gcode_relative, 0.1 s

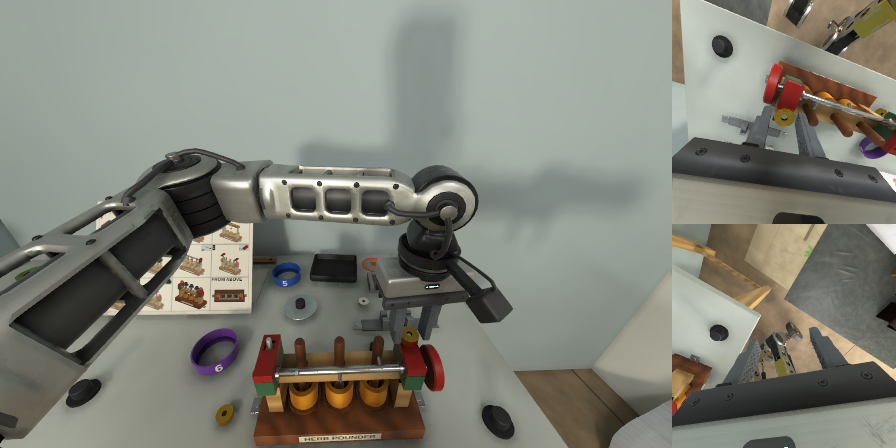R 319 -360 150, 0 0 -100, -48 -88 0, 69. L 379 -25 187, 0 0 -100, -38 92 0, 34. Base. Camera 129 23 477, 87 23 -44, 26 -97 0

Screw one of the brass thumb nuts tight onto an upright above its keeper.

T2 G91 G1 X0.0 Y0.0 Z0.0 A0.0 B0.0 C-2.8 S2.4
